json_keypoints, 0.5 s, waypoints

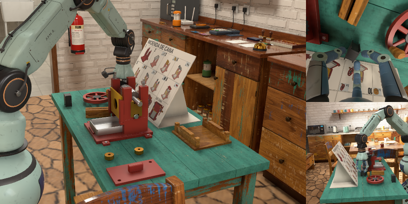R 428 349 52, 0 0 -100, 25 97 0, 38, tips 0 -39 147, 18 11 147, -18 11 147. Base. Camera -23 -994 540, 38 86 -34, 92 -39 2
{"arm": {"points": [427.8, 349.5, 172.4, 421.2, 320.8, 52.5, 435.6, 377.1, 52.4], "thumb": [0.0, -39.3, 146.6], "index": [17.8, 10.9, 146.8], "middle": [-18.1, 10.6, 146.7]}, "base": [0.0, 0.0, 0.000]}

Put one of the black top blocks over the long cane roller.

{"arm": {"points": [427.3, 349.3, 166.2, 421.7, 324.3, 46.2, 434.3, 373.5, 46.1], "thumb": [0.0, -34.3, 146.7], "index": [13.8, 7.9, 146.8], "middle": [-13.2, 7.6, 146.7]}, "base": [-0.1, 0.1, 0.000]}
